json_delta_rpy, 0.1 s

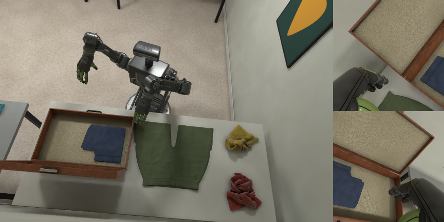R 404 -207 457, 0 0 -100, 100 0 0, 96, tips 15 -12 123, 21 106 124, 4 106 125, -13 107 122, -28 104 102. L 479 172 426, 0 0 -100, -100 0 0, 96, tips 15 12 123, 21 -106 124, 4 -106 125, -13 -107 122, -28 -104 102. Base. Camera 925 423 1516, -43 -10 -90, -41 90 10

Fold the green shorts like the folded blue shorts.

{"right": {"position": {"x": -0.3, "y": 0.4, "z": 0.1}}, "left": {"position": {"x": -0.1, "y": -0.5, "z": 0.2}}}
